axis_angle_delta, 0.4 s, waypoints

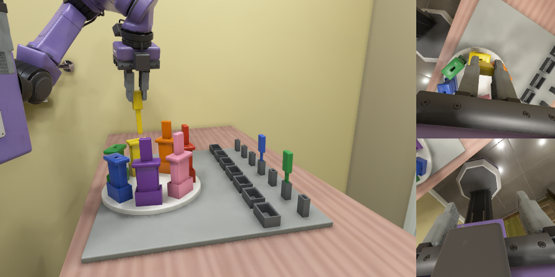R 334 -130 1177, 0 0 -100, 0 -100 0, 94. L 376 239 1105, -21 28 -94, 78 63 1, 23. Base. Camera 646 -385 1174, -14 95 -27, 99 14 -1

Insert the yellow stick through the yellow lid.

right position: 0.0 0.0 0.0
left position: -0.4 -0.6 -2.3; rotation: -0.18 0.20 0.96 1.6; gripper: 1.2
base: 0.0 0.0 0.0
